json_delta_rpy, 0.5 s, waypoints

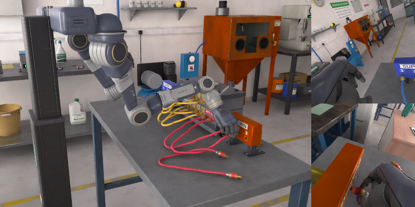R 578 -299 931, 39 9 -92, -10 -99 -14, 3, tips 13 34 123, 16 60 125, 6 45 62, -10 43 56, -22 42 51. L 447 471 1088, 42 1 -91, -72 -61 -34, 19, tips 15 -23 124, 15 -71 126, 7 -44 74, -10 -41 66, -22 -39 59. Base. Camera -254 -1199 1445, 44 84 -31, 89 -46 0

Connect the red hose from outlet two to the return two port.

{"right": {"position": {"x": 12.6, "y": 3.1, "z": 2.5}, "rotation": {"roll": 0.1, "pitch": -0.4, "yaw": -2.3}, "grip": 0.00, "thumb": {"thumb_x": 6.0, "thumb_y": 31.2, "thumb_z": -15.1}, "index": {"index_x": 7.2, "index_y": -34.0, "index_z": -18.2}, "middle": {"middle_x": 0.0, "middle_y": 0.1, "middle_z": 0.0}, "ring": {"ring_x": -0.1, "ring_y": 0.3, "ring_z": -0.2}, "little": {"little_x": 0.6, "little_y": -0.8, "little_z": 0.2}}, "left": {"position": {"x": 1.3, "y": 0.1, "z": -0.7}, "rotation": {"roll": 0.0, "pitch": 0.1, "yaw": 0.0}, "thumb": {"thumb_x": -0.1, "thumb_y": 0.0, "thumb_z": 0.0}, "index": {"index_x": 0.2, "index_y": 0.0, "index_z": 0.2}, "middle": {"middle_x": 0.0, "middle_y": -0.1, "middle_z": 0.2}, "ring": {"ring_x": 0.0, "ring_y": 0.0, "ring_z": 0.1}, "little": {"little_x": 0.0, "little_y": 0.0, "little_z": 0.4}}, "base": {"forward": 0.1, "left": 0.0, "turn_left": 0.0}}
